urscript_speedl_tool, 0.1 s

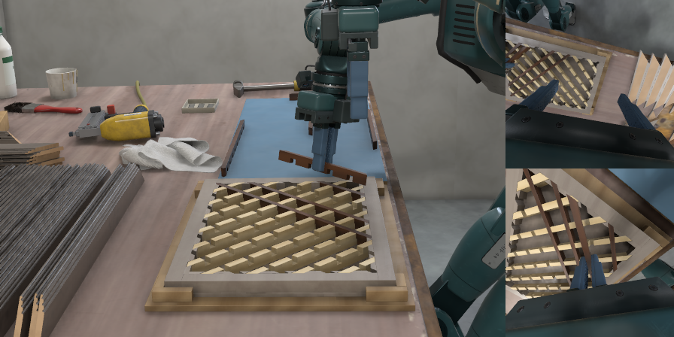R 100 429 1359, -14 98 -11, 73 18 66, 8. L 125 250 1068, 0 100 1, -8 1 -100, 110. Base. Camera 516, -1 30 95, 100 4 0

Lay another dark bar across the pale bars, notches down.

speedl(in_tool([-0.013, 0.001, 0.045, 0.07, 0.00, 0.05]), a=5) # right
rq_move(255) # right
speedl(in_tool([0.000, 0.000, 0.000, 0.00, 0.00, 0.00]), a=5) # left
rq_move(0) # left
set_base([0.000, 0.000, 0.00])
